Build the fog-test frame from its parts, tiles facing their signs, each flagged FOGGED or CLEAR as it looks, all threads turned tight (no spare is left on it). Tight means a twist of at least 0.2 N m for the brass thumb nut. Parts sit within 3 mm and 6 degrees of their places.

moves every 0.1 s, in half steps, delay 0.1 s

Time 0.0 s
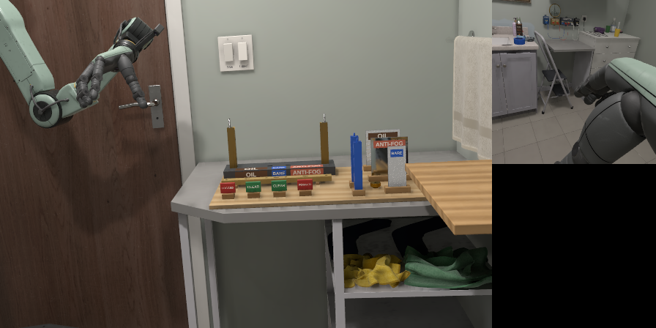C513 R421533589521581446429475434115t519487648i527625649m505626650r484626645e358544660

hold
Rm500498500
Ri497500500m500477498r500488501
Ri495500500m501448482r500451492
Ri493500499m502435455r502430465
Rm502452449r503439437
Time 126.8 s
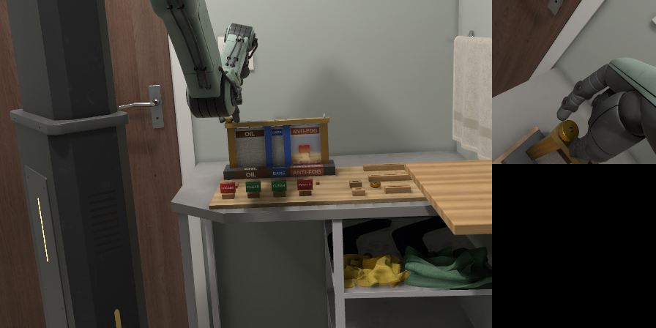C513 R483561677501600502474499597004t502539648i538570651m508553585r487550575e478532569

Rt512508500i493490497
Rt512508499
Rt512507499
Rt513508498i494490496
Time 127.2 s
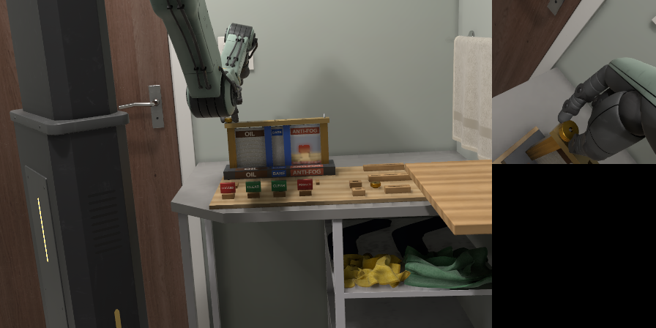C513 R483561678501600502474499597001t506541649i534568651m508553585r487550575e478532569

Rt514509497i494490495
Rt514510497i493490495
Rt514512496i494489495
Rt513513496i494488495
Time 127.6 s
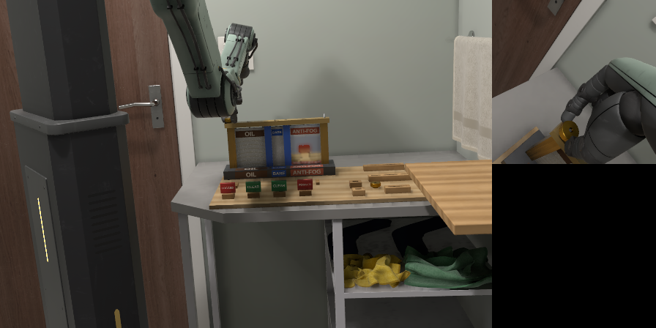C513 R483561678501600502474499597007t511537648i529571651m508553585r487550575e478532569

Rt512514496
Rt505500500i496501500
Rt503497500i499503500
Rt501496500i500504500
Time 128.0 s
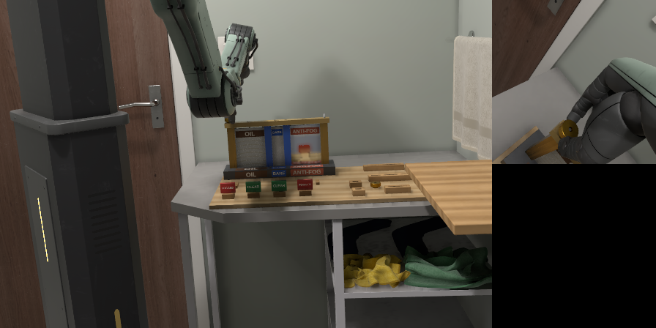C513 R483561678501600502474499597011t519534649i521575651m508553585r487550575e478532569

Rt497497499i504502499
Rt490501500i510499500
Rt484505500i514495500
Rt485509500i514492500
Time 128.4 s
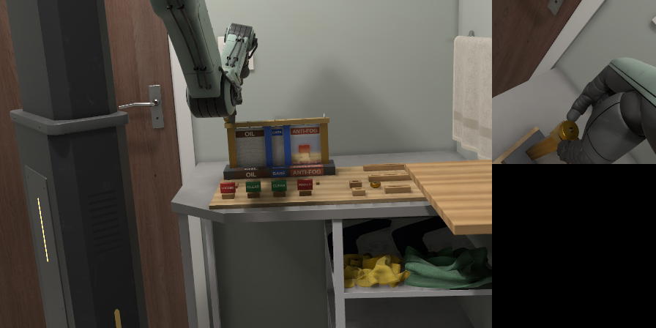C513 R483561678501600502474499597016t516530648i525578650m508553585r487550575e478532569

Rt492509499i507492499
Rt502511499i499490498
Rt509513499i493487497
Rt511513498i493487496
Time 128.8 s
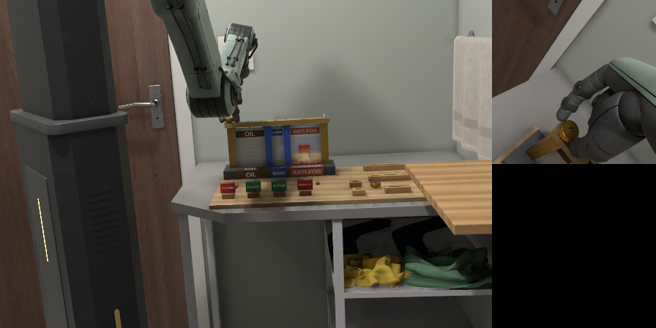C513 R483561677501600502474499597001t503540648i537568650m508553585r487550575e478532569

Rt512508499i494490497
Rt513508499
Rt514508498i494491496
Rt513509498i493490496
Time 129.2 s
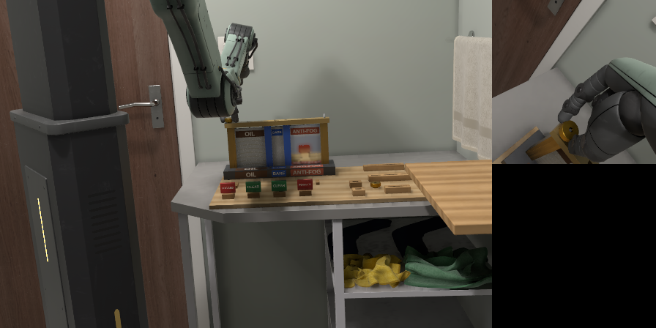C513 R483561678501600502474499597003t507539649i534568651m508553585r487550575e478532569

Rt513510497i493490495
Rt512511496i493489495
Rt512513496i495488495
Ri496487496
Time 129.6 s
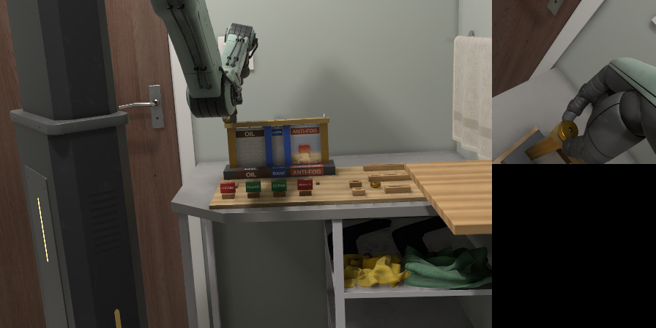C513 R483561678501600502474499597008t514536649i527572651m508553585r487550575e478532569

Rt509514496
Rt502497500i497503500
Rt500495499i499505499
Rt498495499i501504499
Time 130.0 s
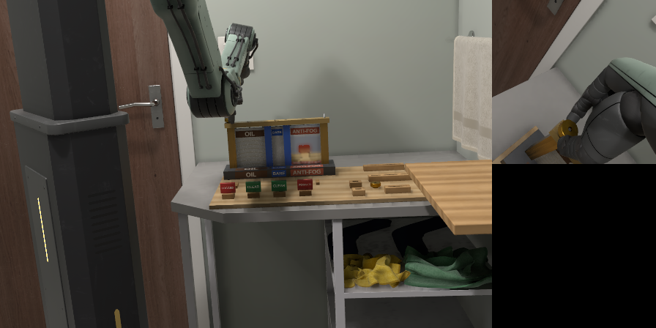C513 R483561678501600502474499597010t520535649i521574651m508553585r487550575e478532569

Rt492498500i507502500
Rt487503500i513497500
Rt484508500i515493500
Rt489509500i510491500
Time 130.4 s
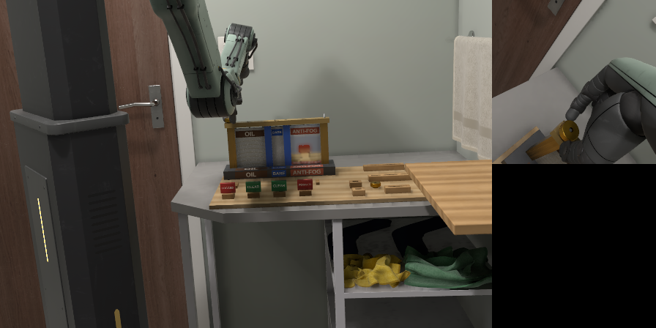C513 R483561677501600502474499597015t512531648i528577651m508553585r487550575e478533569

R500500500t498510500i502491499
Rt507512499i495488497
Rt511513498i493486496
Rt512508499i495491497
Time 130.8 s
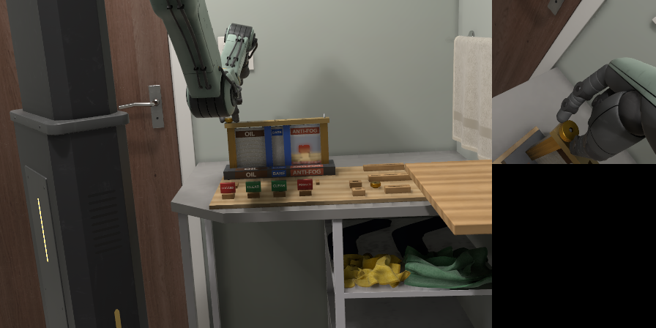C513 R483561677501600502474499597000t505542648i536566650m508553585r487550575e478533569

Ri495491497
Rt512507499i494492497
Rt512508498i493491496
Rt514509497i493491496
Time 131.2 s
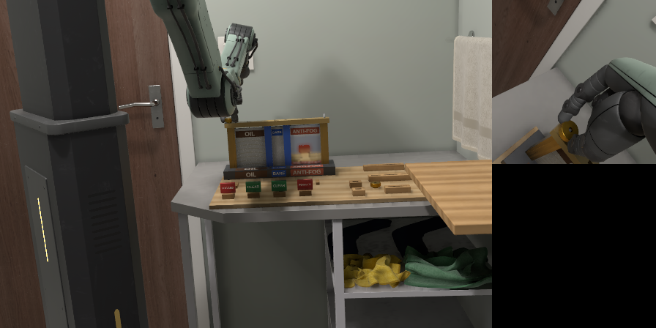C513 R483561678501600502474499597001t507540648i534568651m508553585r487550575e478532569

Rt514510496i493490495
Rt514512496i494489495
Rt512513496i495488495
Rt510514496
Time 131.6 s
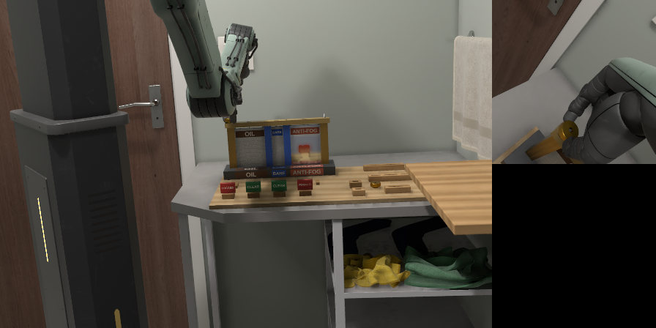C513 R483561678501600502474499597009t514535648i525572651m508553585r487550575e478533569

Rt504499500i498501500
Rt502496500i500504500
Rt500496500i500505500
Rt495498500i504503500
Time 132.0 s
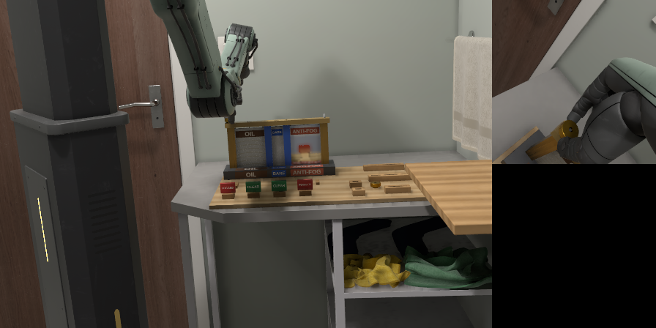C513 R483561678501600502474499597013t520533648i521575651m508553585r487550575e478533569

Rt489501500i511499500
Rt484506500i515494500
Rt486508500i513492500
Rt494510499i505491499
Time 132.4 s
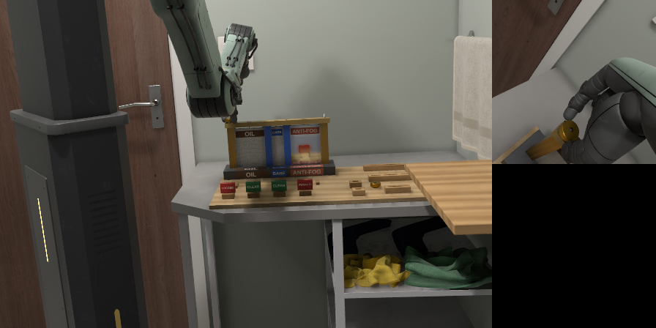C513 R483561677501600502474499597014t509532649i532576651m508553585r487550575e478533569

Rt504512499i497489498
Rt510513498i493486496
Rt513508499i494490497
hold
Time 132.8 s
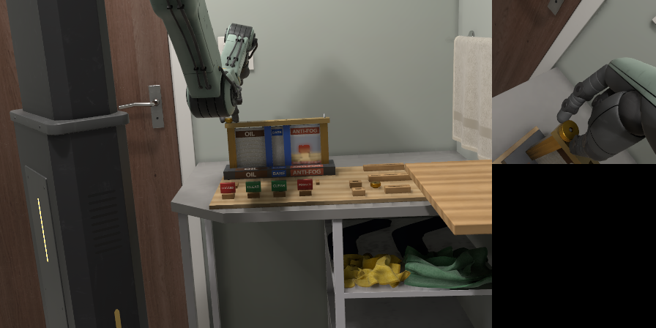C513 R483561677501600502474499597000t505542648i535567650m508553585r487550575e478533569

Ri494491497
Rt512508498i494491496
Rt513509498i493491496
Rt514510497i493490495
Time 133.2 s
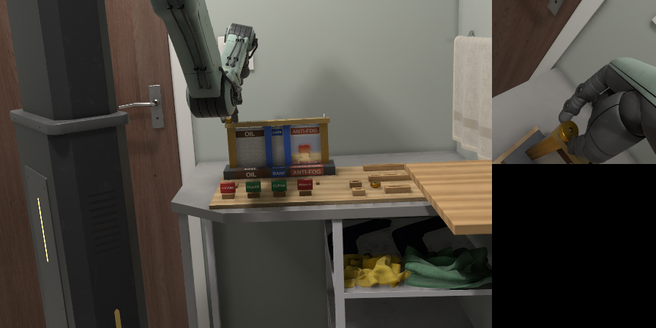C513 R483561678501600502474499597004t507539648i532569651m508553585r487550575e478532569

Rt514511497i493489496
Rt514513496
Ri497487496
Rt506500499i497500499
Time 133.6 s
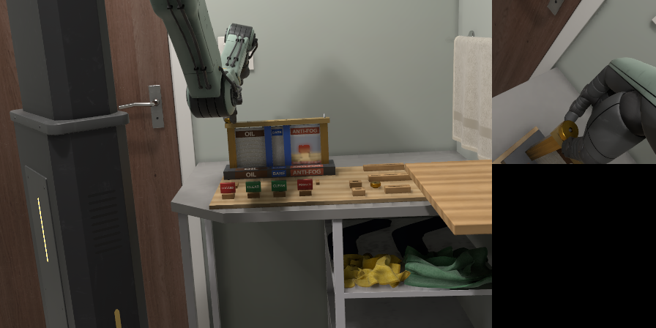C513 R483561678501600502474499597010t515535649i524574651m508553585r487550575e478532569

Rt502497499i498502499
Rt501496499i500504499
Rt498497500i503503500
Rt492500500i509500500
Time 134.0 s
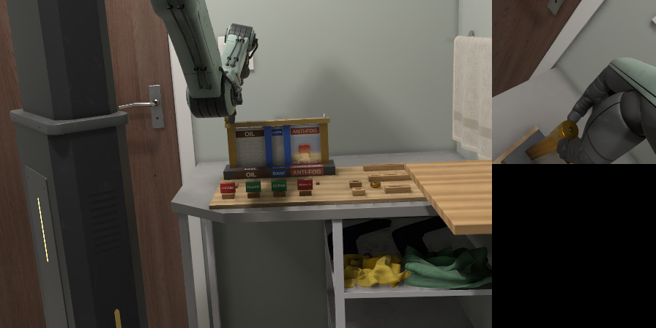C513 R483561678501600502474499597014t519532648i521577650m508553585r487550575e478533569

Rt485504500i513496500
Rt484508500i514492500
Rt491509500i509492500
Rt501511500i501490499
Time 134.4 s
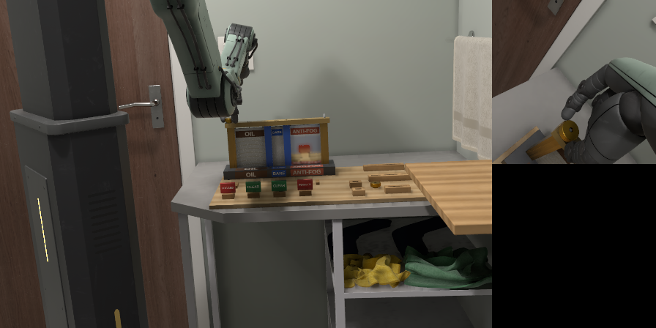C513 R483561677501600502474499597011t506534648i535574651m508553585r487550575e478533569

Rt509513499i494487497
Rt511513499i492486496
Rt512508499i494491497
hold
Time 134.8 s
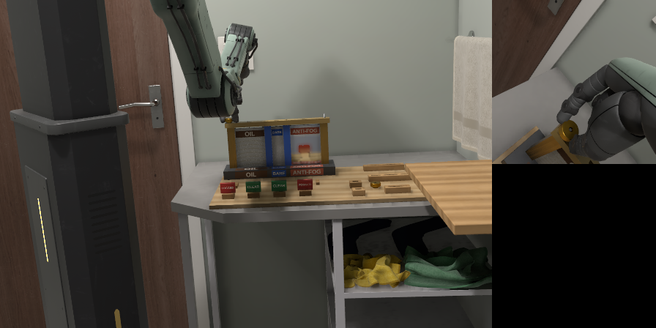C513 R483561677501600502474499597000t505541648i536567651m508553585r487550575e478533569

Rt512508498i494491496
Rt512509497i493491495
Rt513510497i493490495
Rt513511496i494489495
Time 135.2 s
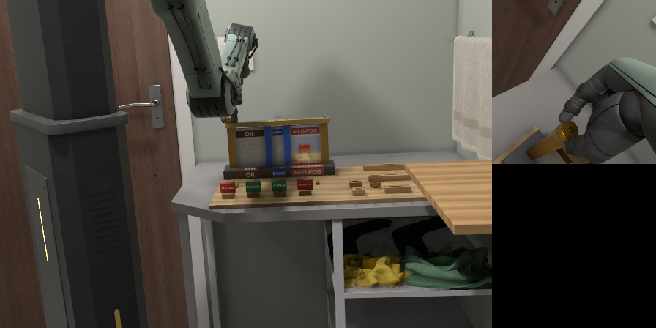C513 R483561678501600502474499597005t509538649i532570651m508553585r487550575e478532569

Rt512512496i495488496
Rt511513496i496488496
Ri497487496
Rt502498500i497502500
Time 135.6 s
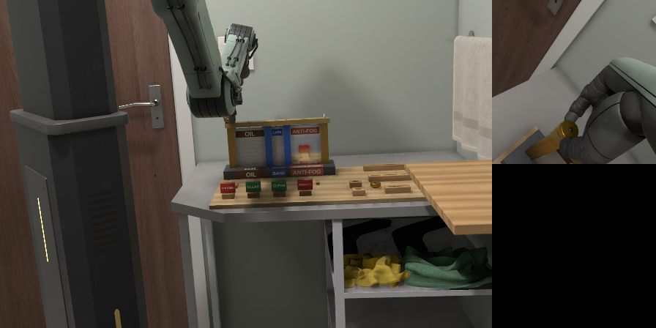C513 R483561678501600502474499597009t519535648i523573651m508553585r487550575e478533569

Rt501495500i499505500
Rt499495500i501505500
Rt494498500i506502500
Rt487503500i511498500
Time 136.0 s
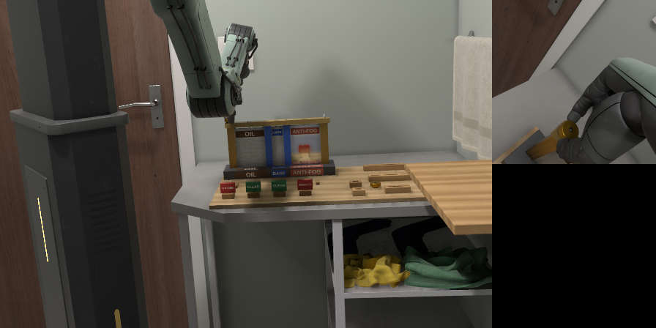C513 R483561677501600502474499597015t520531648i521577651m508553585r487550575e478533569

Rt484507500i515493500
Rt488509499i512492499
Rt496510500i504491499
Rt505512499i496488497
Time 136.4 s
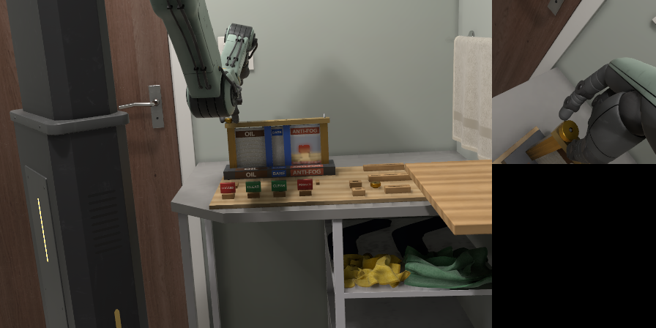C513 R483561677501600502474499597008t504536648i537572651m508553585r487550575e478533569

Rt510513498i492486496
Rt512508499i494490497
Rt512507499
Rt512507499i494491497
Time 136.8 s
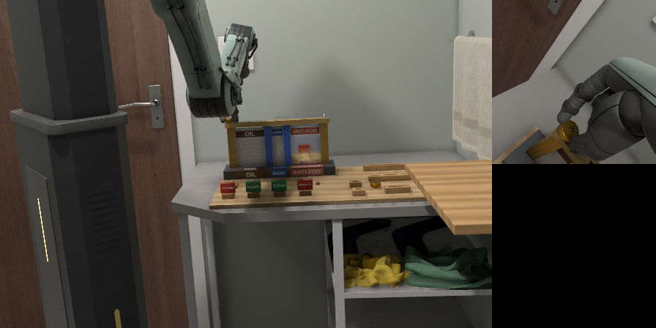C513 R483561677501600502474499597000t505542648i535567650m508553585r487550575e478533569

Rt513508498i494491496
Rt513509497i493491495
Rt514510497i493490495
Rt514511496i494489495
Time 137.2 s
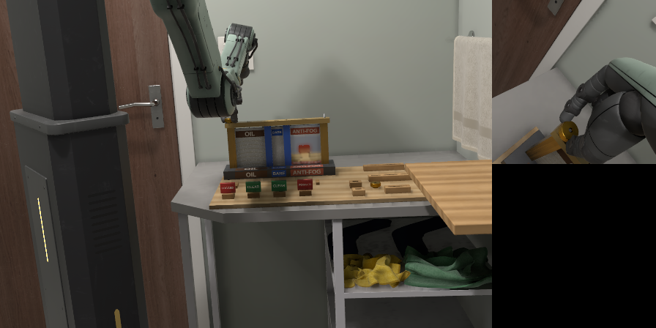C513 R483561678501600502474499597005t509538648i531570651m508553585r487550575e478532569

R501500498t513513496i494488496
Rt512514496
Rt505499500i497501500
Rt502497500i499503500
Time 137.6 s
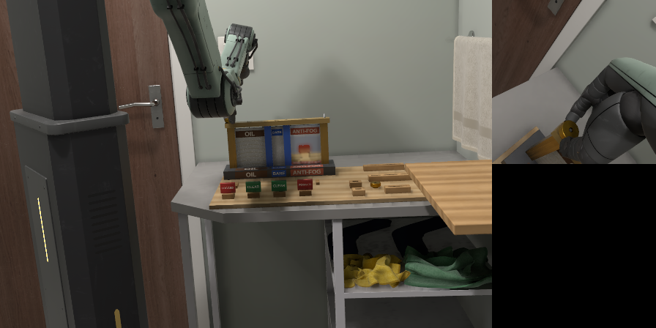C513 R483561678501600502474499597010t518535648i522574651m508553585r487550575e478533569

Rt500495500i500504500
Rt496497500i503503500
Rt490500500i510500500
Rt485505500i515495500
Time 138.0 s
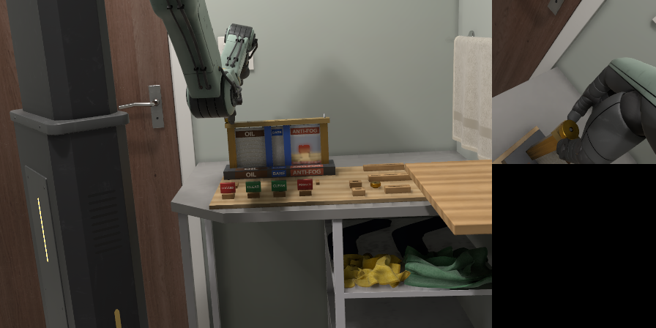C513 R483561677501600502474499597016t519531648i522577651m508553585r487550575e478533569

Rt485508500i514492500
Rt493509499i507491499
Rt502511499i498489498
Rt509513498i493487496
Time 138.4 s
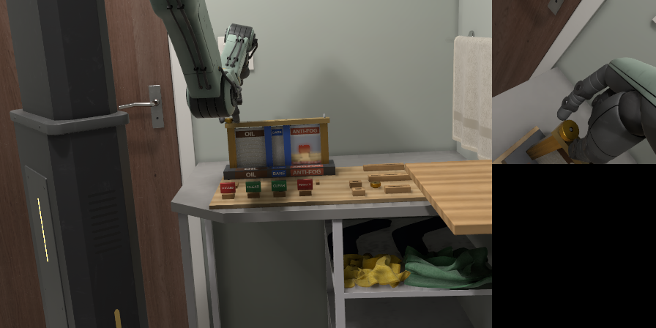C513 R483561677501600502474499597006t502537648i538571651m508553585r487550575e478533569

Rt511513499i493487496
Rt511508500i494490497
Rt512508499i495491496
Rt513508498i494491496
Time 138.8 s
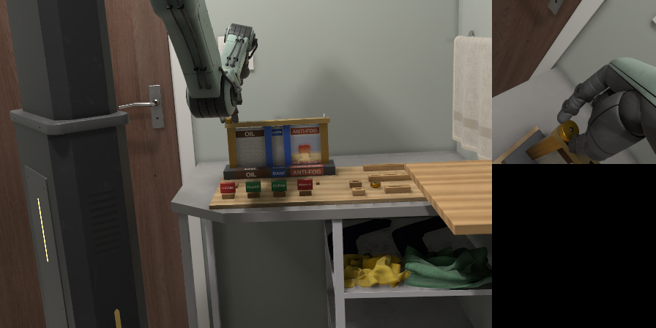C513 R483561677501600502474499597000t506541648i535567651m508553585r487550575e478533569

Rt513508497i493491495
Rt514509497i492490495
Rt515510497
Rt515511497i495489496
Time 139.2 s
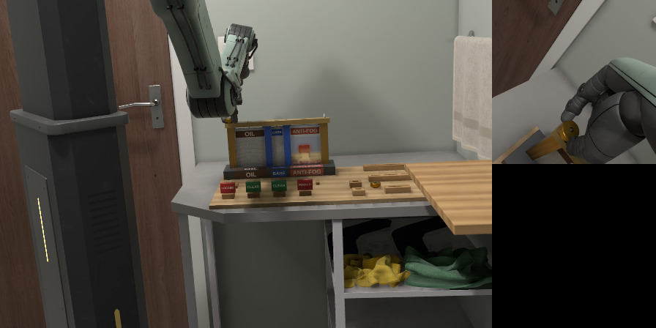C513 R483561677501600502474499597005t509538648i529571651m508553585r487550575e478533569

Ri496488496
Rt513513496
Rt507497500i497503500
Rt505494500i499505500
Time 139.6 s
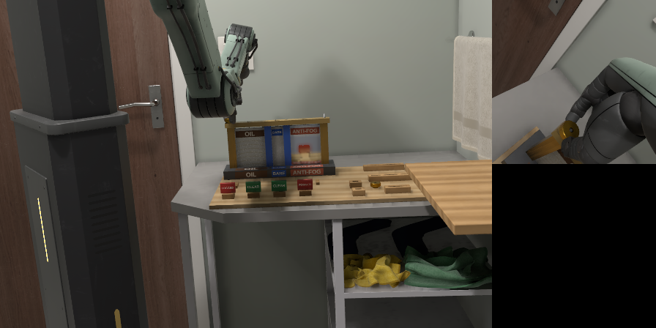C513 R483561678501600502474499596009t515535648i522573651m508553585r487550575e478533569

Rt501495500i501505500
Rt493498500i507502500
Rt487504500i513497500
Rt484508500i515493500
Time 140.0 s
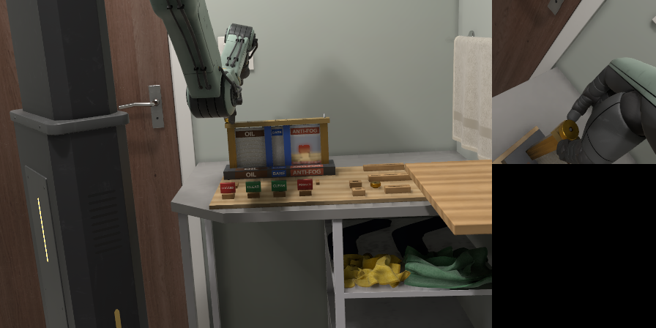C513 R483561677501600502474499597016t517530648i524578651m508553585r487550575e478533569

Rt489509500i510492500
Rt498510500i502490499
Rt507512499i495487497
Rt511513498i492486496
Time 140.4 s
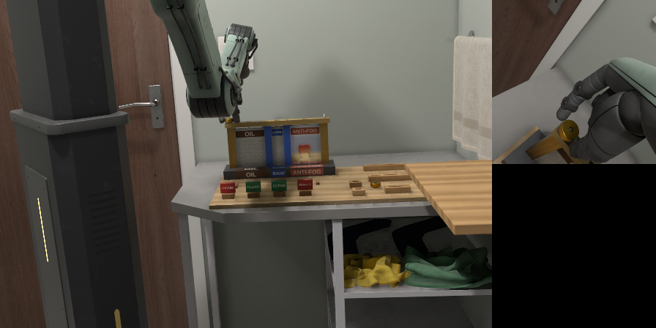C513 R483561677501600502474499597003t503539648i538569651m508553585r487550575e478533569

Rt512508499i494491497
hold
Rt512507499i494491496
Rt513508498
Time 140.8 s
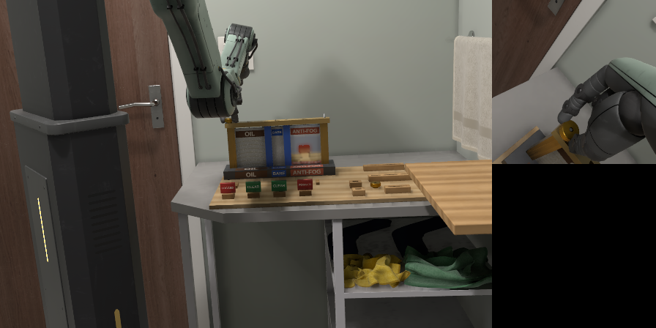C513 R483561677501600502474499597000t505541648i534567651m508553585r487550575e478533569

Rt515508497i493491495
Rt516509497i493491495
Rt517510497i493490496
Ri494490496
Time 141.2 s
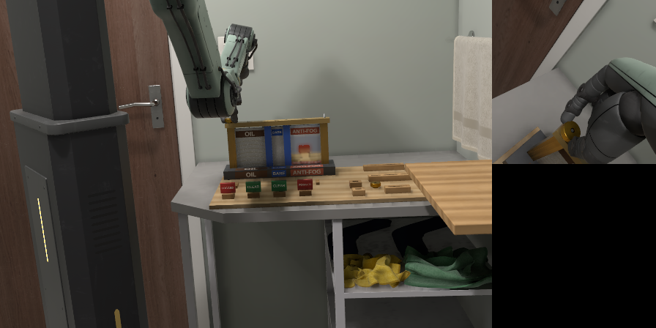C513 R482561677500600501473499596004t506538647i530569650m508553585r487550575e478533569

R510498503501504498500t518513497i495489496
Rt506510497i498490496
Rt500500499i498498498
Rt497490501i499507500
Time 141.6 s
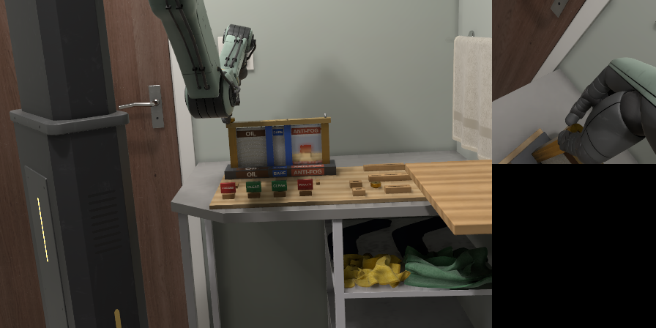C513 R481562677500600501473499596002t523541647i523571650m508553585r487550575e477533569

Rt497489501i498508500
Ri498507501
hold
hold
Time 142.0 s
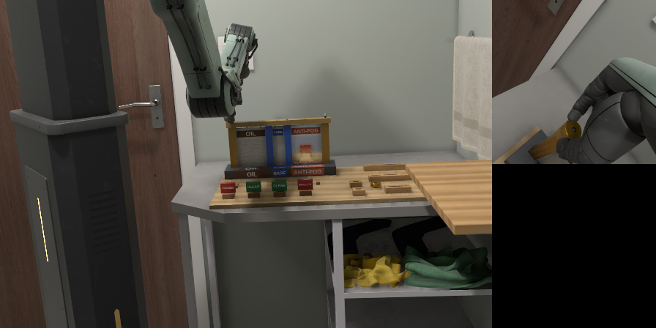C513 R483561677501600501474499597016t520531648i521579650m508553585r487550575e478533569

hold
R496500501t500501501i500501500m500500501r500500501
Rt499502501i499502500m500499504r500499504
R500500500r500498505
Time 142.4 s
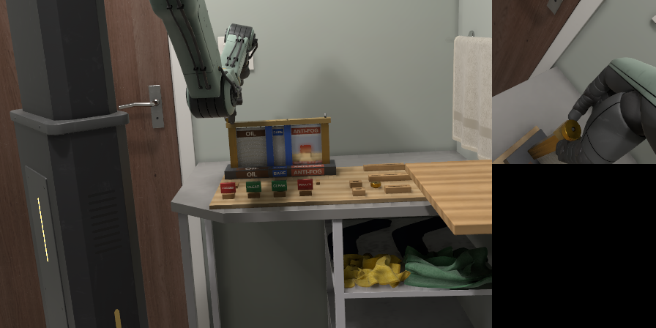C513 R483561678501600501475499597017t520530648i521580651m508553586r487550575e478533569

R502496499m500500503
R501488498
R500478500
R500476500
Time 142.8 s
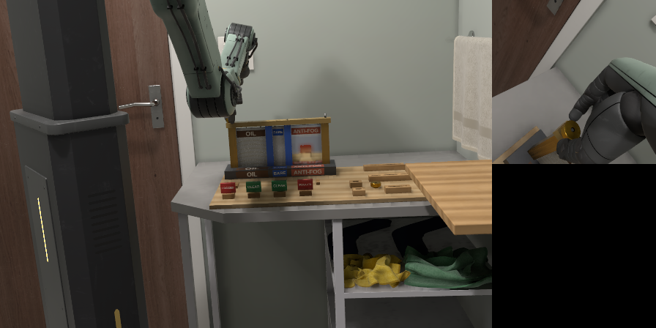C513 R483560677501600502474499597016t519532649i520581651m508553589r487548580e478532570

R500480500
R500490500
hold
hold
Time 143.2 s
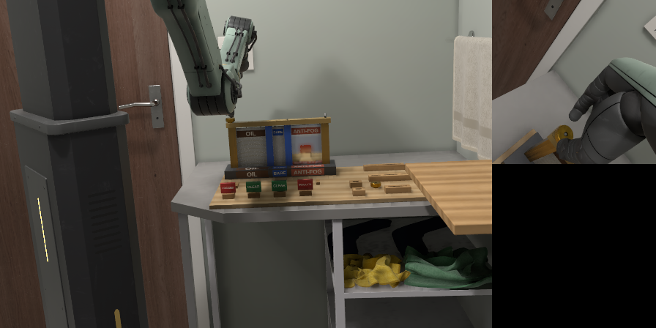C513 R483556678501600502474499597016t519532649i520581651m508553589r487548580e478531571

hold
Rt500494501i500507501m500500506
Rt500482502i502518502m499506527
Rt500466501i505526502m497533552
Rt500463498i509534498m496565552
Ri507523498m501564532
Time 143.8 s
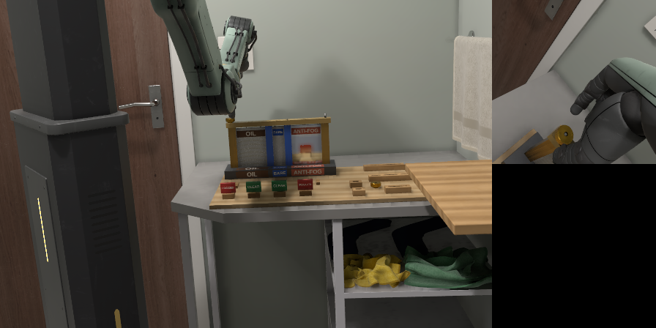C513 R483556678501600501474499597045t519515651i522598653m507558618r487548580e478531571

Rt500486497i506514497m503541509
Ri503506498m504517499
Rm502506499
Ri501506498
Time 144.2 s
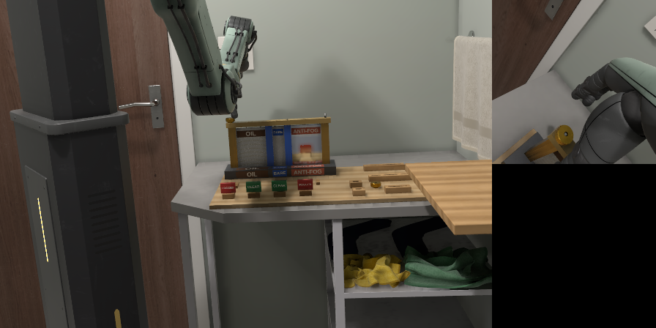C513 R483556678501600501474499597114t519488648i530619651m507622650r487548580e478531571

R501498498500498500500t500503501i500501499m500496500
R501500498500492500500t500506501i500497499m500492500
R500502500500486500500t500509501i500494499m500489500
R502504501501480502500t500510500i500494498m500489500
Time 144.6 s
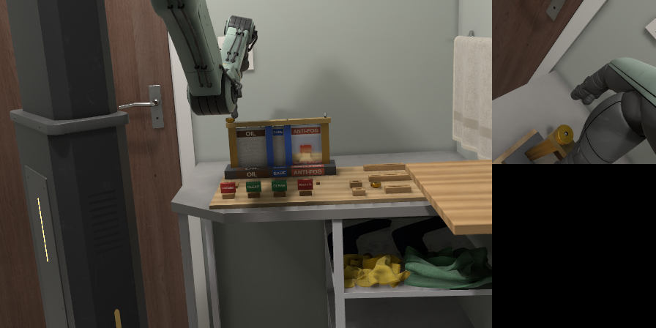C513 R483556677501600501472499596111t519490648i530618651m508621650r487548580e478531571

R502504501501474502500t500510500i500493499m500489500
R502504501501468502500t500511500i500491500m500489500
R502506501501466502500t500511500i500490500m500489500
R502508501501466502500t500512500i500489500m500489500
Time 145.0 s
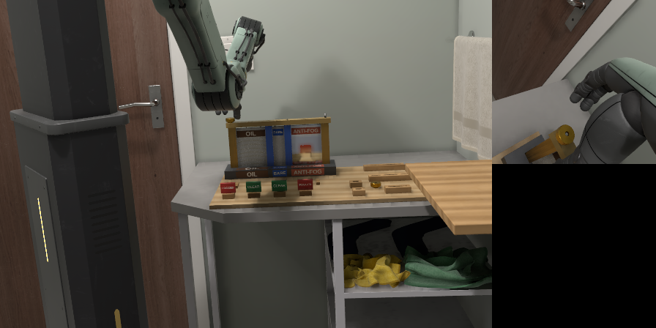C513 R483557677499600502453498588086t519503649i530609650m508607650r487548580e481529573

R502506501501466502500t500511500i500489500m500489500
R502506501499466502500t500510500i500489500m500489500
R502506501499466502500t500510500i500489500m500489500
R502506501501466502500t500509500i500489500m500495500
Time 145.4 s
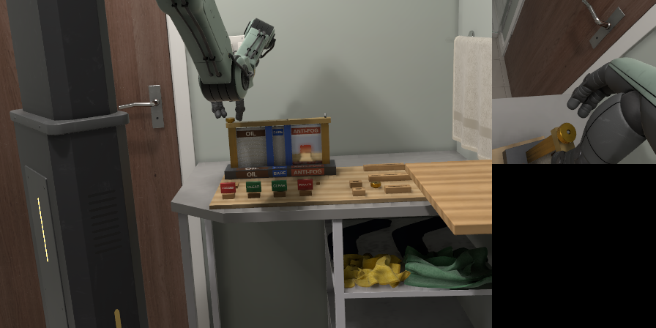C513 R483559678497600502429496570056t519518649i530593650m508591650r487548580e486522579

R502506499501468502500t500509500i500495500m500495500
R502504499501472502500t500503500i500496500m500497500
R502504501501478502500t500503500
R500502500500484500500i500498500
